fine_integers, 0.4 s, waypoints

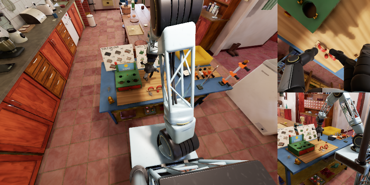R 654 4 170, 0 0 -100, 68 -73 0, 36, tips 0 -31 176, 30 122 160, 0 28 178, -30 125 157. Base. Camera 11 193 860, 57 -8 -82, -14 -99 0
65407,379,16999,-29246,-11435,-31,3579,0,-3069,17560,3034,12190,15953,0,2840,17766,-3034,12493,15663,0,0,0

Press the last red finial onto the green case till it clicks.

59496,-8018,12485,-31181,-3952,84,3584,0,-3064,17554,3034,12558,15593,0,2848,17760,-3034,12431,15722,11,0,-1
